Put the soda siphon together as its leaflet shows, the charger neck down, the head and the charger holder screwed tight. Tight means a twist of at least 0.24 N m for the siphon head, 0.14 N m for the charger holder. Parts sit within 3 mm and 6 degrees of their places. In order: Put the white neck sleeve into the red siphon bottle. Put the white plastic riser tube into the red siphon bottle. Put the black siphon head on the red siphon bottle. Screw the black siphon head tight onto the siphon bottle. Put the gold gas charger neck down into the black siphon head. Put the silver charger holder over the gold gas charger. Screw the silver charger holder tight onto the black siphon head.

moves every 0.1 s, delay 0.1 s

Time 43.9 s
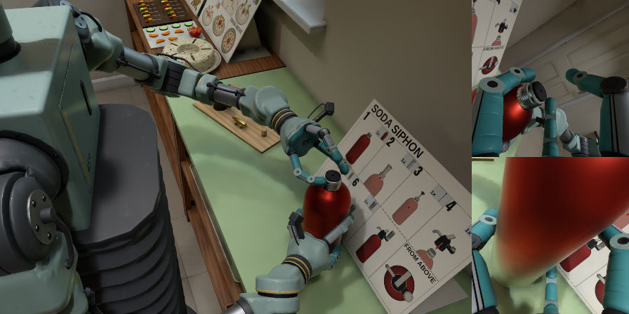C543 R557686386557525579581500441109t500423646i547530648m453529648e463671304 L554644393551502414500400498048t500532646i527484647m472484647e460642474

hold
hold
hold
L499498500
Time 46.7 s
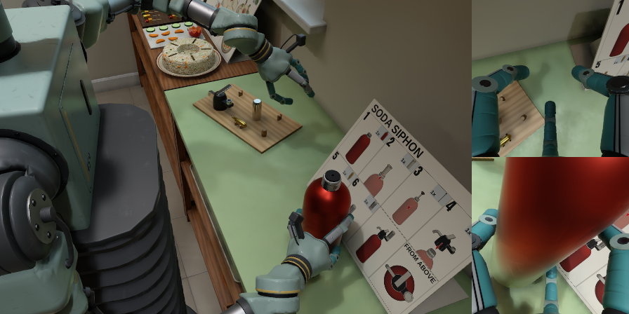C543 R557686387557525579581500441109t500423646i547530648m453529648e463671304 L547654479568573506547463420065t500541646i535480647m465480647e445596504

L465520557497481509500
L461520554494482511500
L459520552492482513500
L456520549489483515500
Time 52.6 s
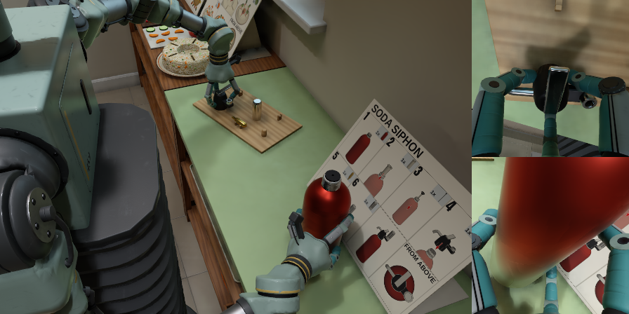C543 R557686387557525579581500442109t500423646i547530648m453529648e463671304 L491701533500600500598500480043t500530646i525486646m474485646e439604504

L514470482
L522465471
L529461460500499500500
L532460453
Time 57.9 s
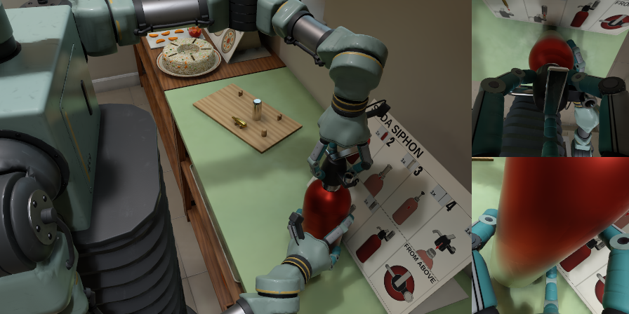C543 R557686386557525579581500441109t500423646i548530648m453529648e463671304 L554643392500600500583500445043t500530646i525485646m474485646e509581447

hold
hold
L499500500500513500500
L499500500500528500500
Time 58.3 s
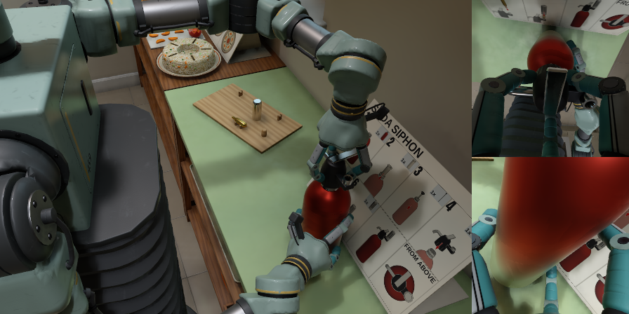C543 R557686386557524579581500441109t500423646i548530648m453529648e463671304 L554644392501600500583499444043t500530646i525485646m473485646e509583447

L499500500500545500500t500483493i479511491m522512490e501496497
L499499500501555500500
L499500500501561500500
L499499501501564500500
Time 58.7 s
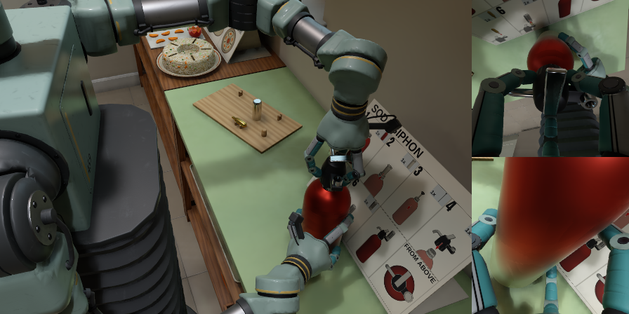C543 R557686386557525579581500441109t500423646i548530648m453529648e463671305 L554645392500600500543500410043t500530646i524485646m473486646e509581447

L499500501500564500500
L499499500500564500500m523511490
L498499500500564500500
L498500500500563500500
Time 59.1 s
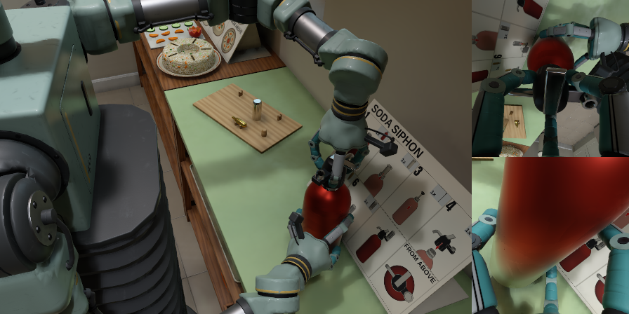C543 R557686386557525578581500441109t500423646i548530648m453529648e463671305 L555645392500600500467500406043t500530646i525485646m473485646e509576446

L499500500500555500500e501498497
L499499500500545500500
L499499501500528500500
hold
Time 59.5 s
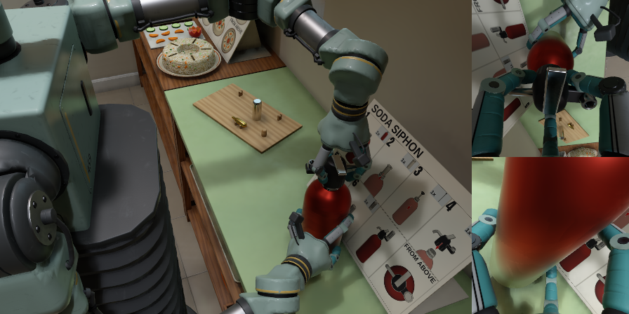C543 R558686386557525578581500441109t500423646i548530648m453529648e463671305 L555645392500600500417500444043t500529646i525485646m474485646e509574445

hold
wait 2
Lt500492497i489506496m512506496
L499497500t500501500i499500500m501500500
L499490500t500501500i501499500m499499500
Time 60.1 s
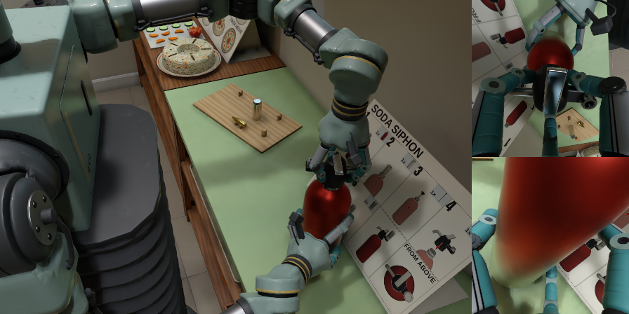C543 R558686386557525578581500441109t500423646i548530648m453529648e463671305 L555645392500600500414500450044t500530646i526485646m474485646e509574445

L498481500500499500500t500502500i502498500m498499500
L498467500500493500500t500503500i502498500m497498500
L498458500500484500500t500508500i507496500m493496500
L498462500500465500500i508495499
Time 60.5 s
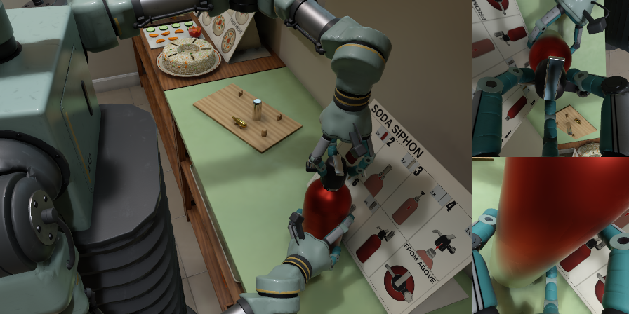C543 R558686386557525579581500441109t500423646i548530648m453529648e463671305 L555638392500600500416500446051t500534646i529483647m471483646e509570445

L499473499500446500500i506497500
L499486500500434500500
L499493500500429500500
L498497500500428500500t500500501m499500500e502511500
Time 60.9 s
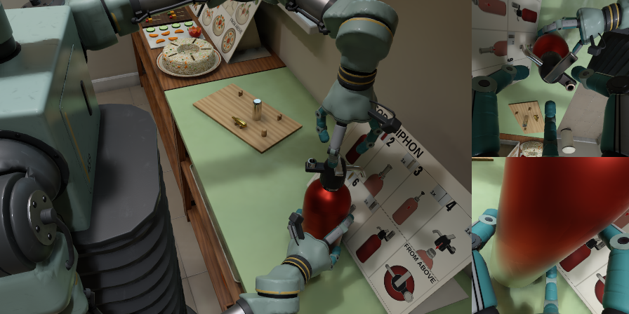C543 R557686386557524579581500441109t500423646i548530648m453529648e463671304 L555629392500600500465500406064t500540646i536480647m466480646e508565445

L498498500500428500500
L498499500500428500500
L499498500500428500500
L499499500500428500500e503514498
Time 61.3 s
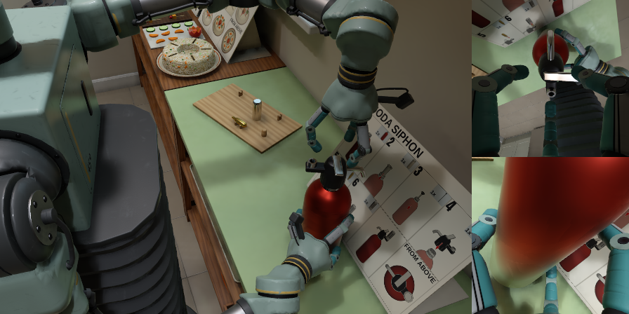C543 R557686386557524579581500441109t500423646i548530648m453529648e463671304 L554629392500600500550500413065t500540647i536480647m465480646e509568446

L499498500500428500500
L498499500500428500500
L498498500500428500500
L498499499501428500500
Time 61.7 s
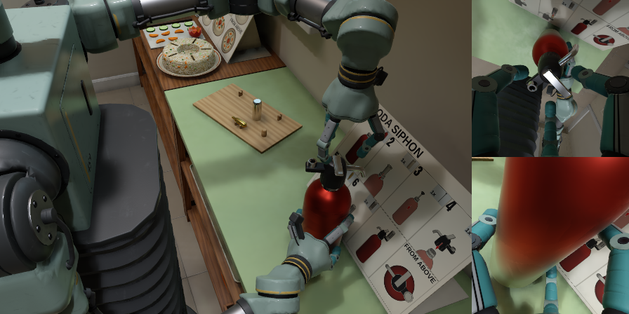C543 R557686386557524579581500441109t500423646i548530648m453529648e463671304 L555629392500600500598500483065t500540647i536480647m465480646e509573446

L498498499501428500500e503516495
L498498499500428500500
L499499500500428500500
L499504500500429500500
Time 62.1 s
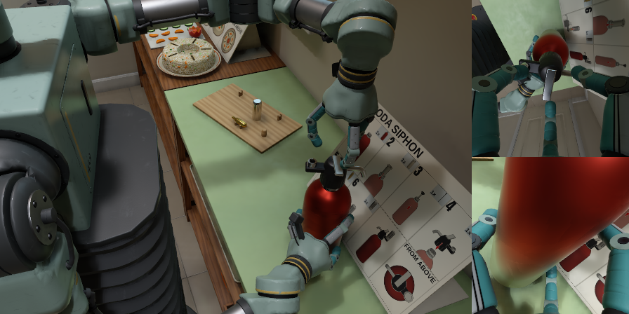C543 R557686386557524579581500441109t500423646i548530648m453529648e463671304 L554628392500600500576500565065t500540647i536480647m465480646e510578446

L499510500500433500500
L498521500500448500500
L498529500500466499500
L498534500500483500500
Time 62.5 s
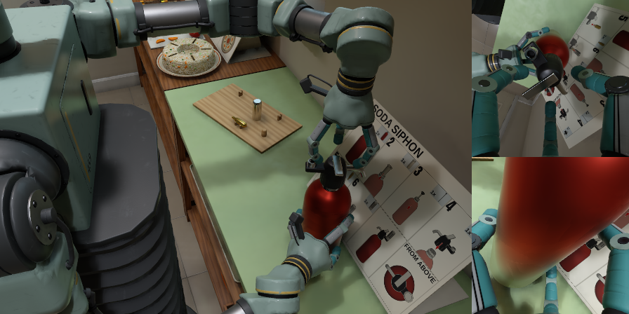C543 R557686386557524579581500441109t500423646i548530648m453529648e463671304 L554633392500600500512500599065t500540647i536480647m465480646e510585445

L499533500500493500500t500495500i496502500m504502500e498522499
L499523500500497500500t500494500e499512499
Lt500494500i496502500m504502500e500504499
Lt500494500i495503500m504502500
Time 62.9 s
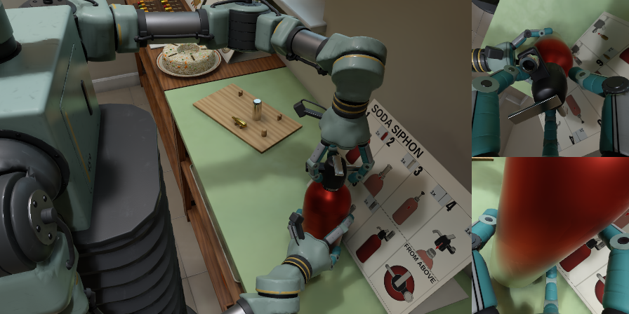C543 R558686386557525579581500441109t500423646i548530648m453529648e463671304 L554644392500600500501500600057t500535647i533481647m468482646e509593445

Lt500494500m504502500
Lt500494500i495503500m504502500
Lt500494500i495503500m504502500
L499499500500501500500t500500499i499500500m501501500
L499499499500503500500t500493497i492505497m508505497
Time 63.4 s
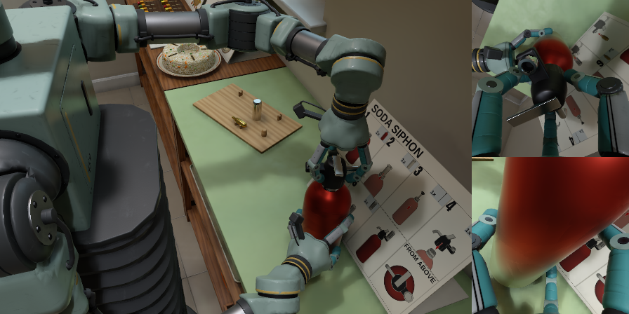C543 R557686386557524579581500441109t500423646i548530648m453529648e463671304 L554644392500600500501500600047t500529647i528484647m472484647e509593446

L499499499500516500500t500486494i484510493m516510493
L498499499500531500500t500480492i478513489m522513490
L498498500500548500500m522511491
L499498500500559499500i480513491
